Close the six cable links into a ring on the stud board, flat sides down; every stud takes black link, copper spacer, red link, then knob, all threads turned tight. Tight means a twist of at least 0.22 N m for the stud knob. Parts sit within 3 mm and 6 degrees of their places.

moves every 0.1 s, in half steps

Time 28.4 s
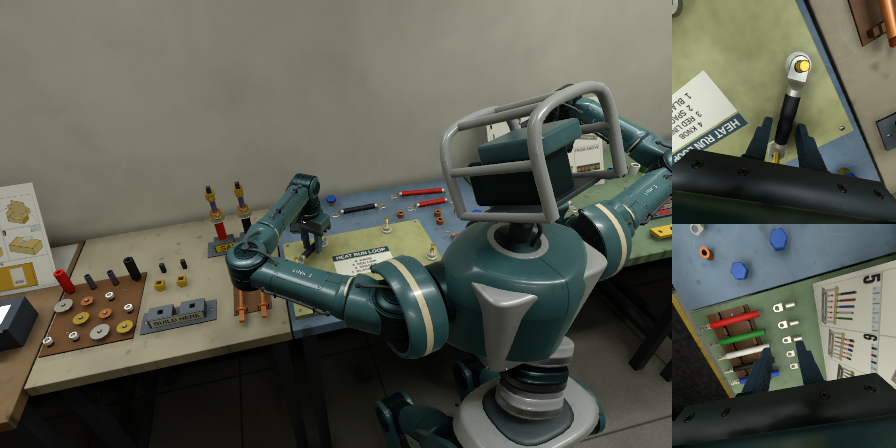C539 R645663507499600501483499598033e690633451 L473698470500600500417500555032e448643399

L500474500
L500456506
L499446525500504500500
L497452551500512500500
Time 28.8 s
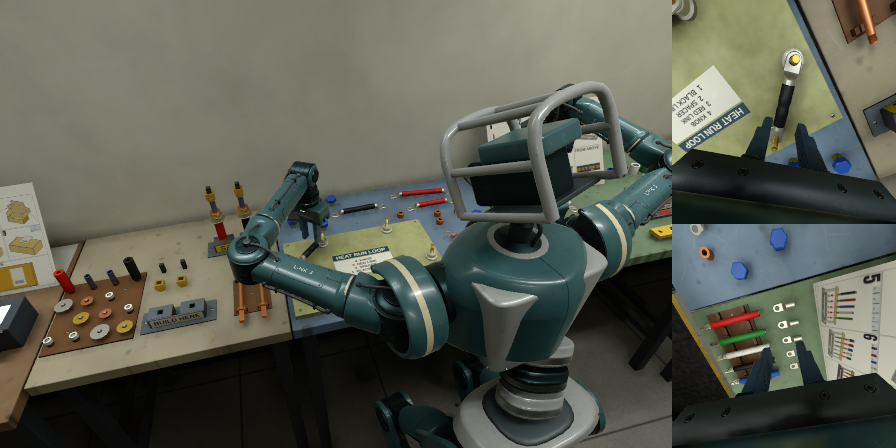C539 R645663507499600501483499598033e690633451 L473689473500600500418500557032e449640401

L498472583500524500500
L497494601500530500500e554490583
L497506601500530500500
L497510587502524501500
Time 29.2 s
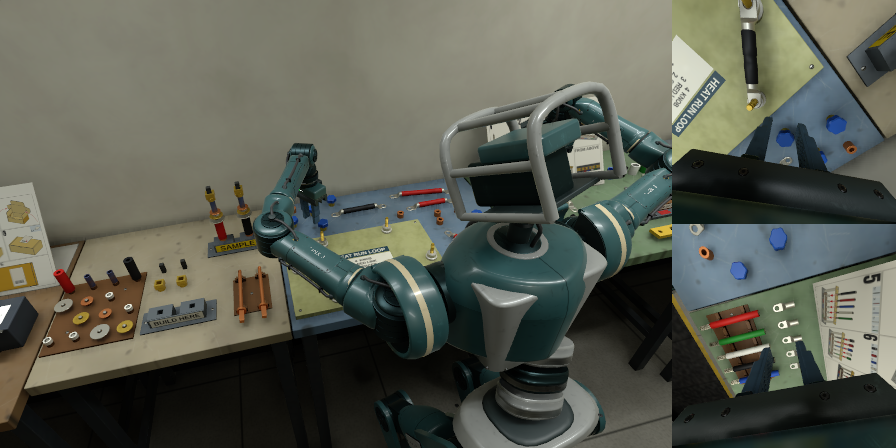C539 R645663507499600501483499598033e690633451 L473687494500600499431501573032e459638418

L498520556501514502500
L498524529
L497516511
L499506504
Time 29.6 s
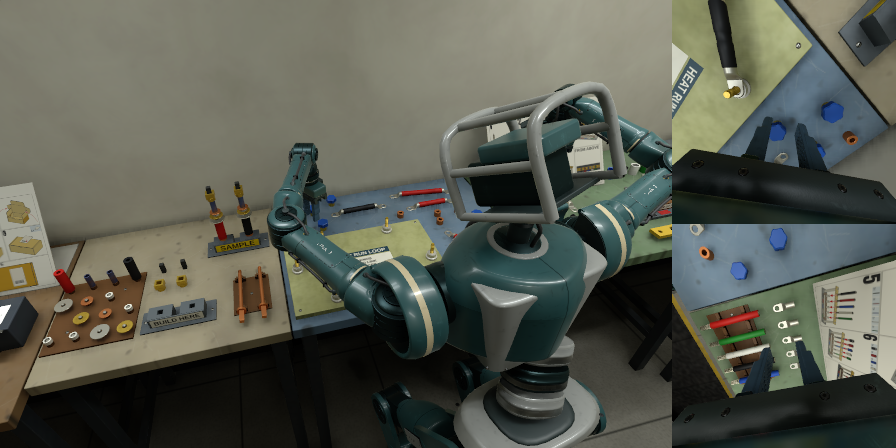C539 R645663507499600501483499598033e690633451 L472690499499600500434500575032e466640425

hold
hold
B500501499
B499504492
B499510481
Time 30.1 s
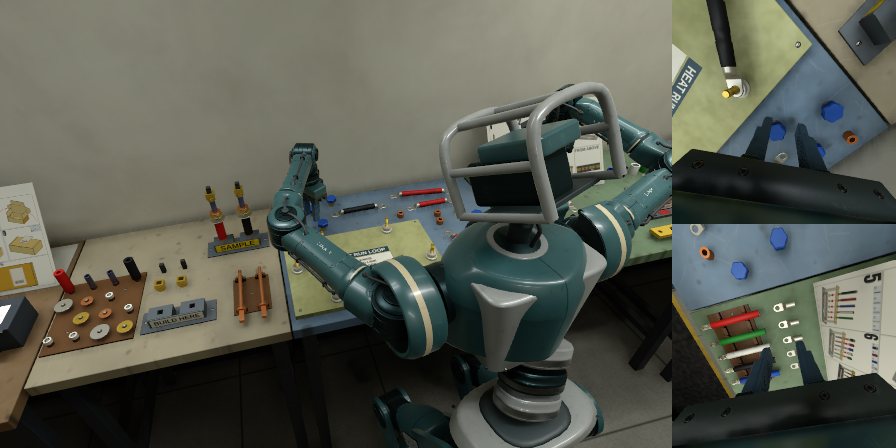C539 R646663506499600501484499599033e690633450 L473691500499600500435499576032e465640425

B499517469
B499523458
B498528449
B498532442
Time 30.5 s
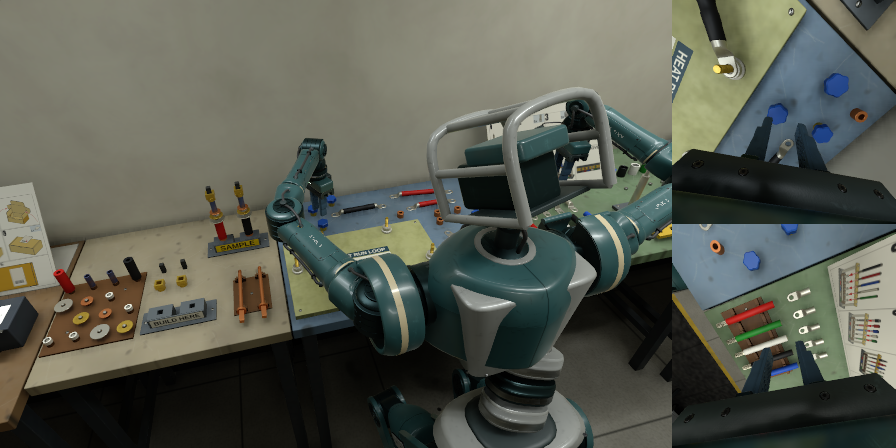C539 R652663494499600501495499600033e690633432 L479691507499600500444499583032e464640434

B498534438
B499535435
B499535434
B499535436
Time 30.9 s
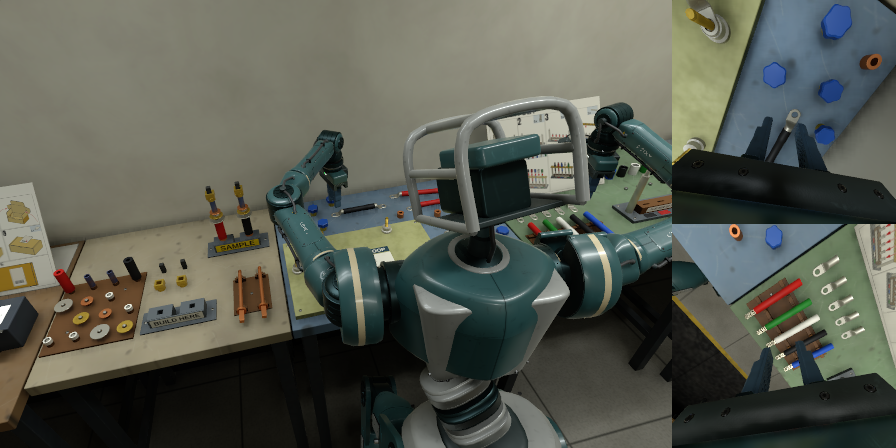C539 R659663471499600501514499599033e684633404 L492691518499600500461499592032e463640449

B498532441
B499528448
B499523456
B499518466
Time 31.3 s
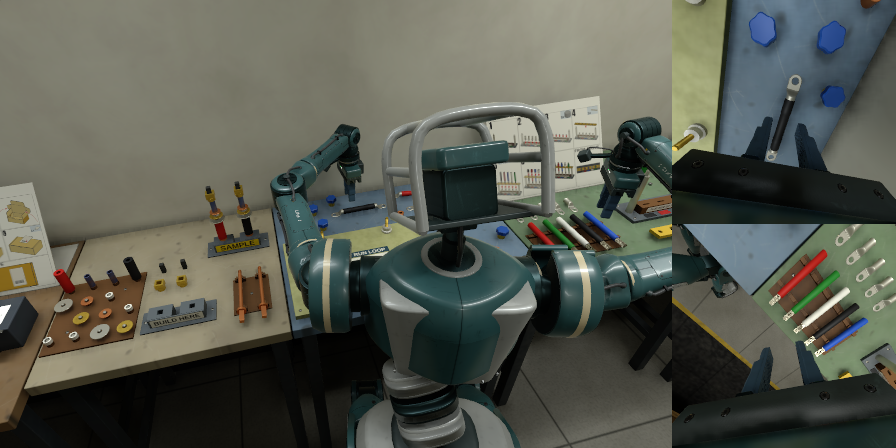C539 R661663452500600502530499595033e676633382 L504691525499600500476499597032e464640461

B499512477
B499506490
hold
hold
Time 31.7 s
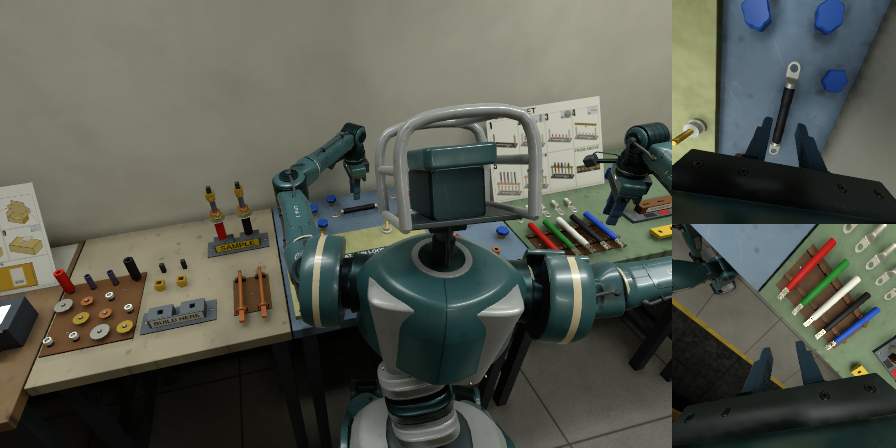C539 R661663447500600502534499594033e673633376 L507691526499600500480499598032e464640464

hold
hold
hold
L502520501
